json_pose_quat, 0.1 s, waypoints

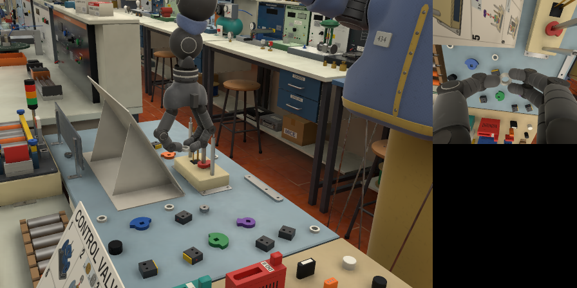R 786 -82 164, 1 1 -100, -100 -8 -1, 13, tips 0 -20 158, 15 16 160, -15 16 160. Base. Camera 1208 801 567, -47 -80 -37, -87 49 3
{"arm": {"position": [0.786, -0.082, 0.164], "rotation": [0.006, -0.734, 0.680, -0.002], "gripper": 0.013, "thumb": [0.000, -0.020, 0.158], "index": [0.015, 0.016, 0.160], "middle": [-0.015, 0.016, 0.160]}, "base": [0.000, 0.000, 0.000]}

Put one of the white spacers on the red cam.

{"arm": {"position": [0.749, -0.126, 0.190], "rotation": [0.000, -0.722, 0.692, -0.001], "gripper": 0.000, "thumb": [0.000, -0.017, 0.156], "index": [0.015, 0.012, 0.159], "middle": [-0.015, 0.012, 0.158]}}
